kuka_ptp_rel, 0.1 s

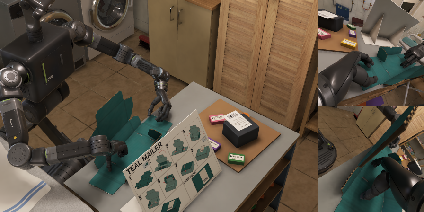R joints 53 39 -50 87 91 -77 -63, 480 -150 875, 8 3 -100, -9 100 3, 96, tips 15 -10 123, 24 104 125, 6 104 126, -10 40 66, -21 39 59. L joints 30 42 -30 90 97 -49 14, 504 144 900, -18 -83 -53, -98 22 0, 36, tips 15 -22 124, 24 -72 126, 7 -72 125, -10 -40 67, -22 -39 60. Torso joints 302. Base. Camera 1258 -1154 2279, -37 66 -66, 88 48 -1

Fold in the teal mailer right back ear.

R: GRIP(84.8)
R: SET_middle({middle_x 0.9, middle_y 0.0, middle_z -1.1})
L: PTP_REL {A1 -3.33, A2 2.86, A3 0.79, A4 3.81, A5 2.02, A6 0.79, A7 -0.81}
L: GRIP(35.9)
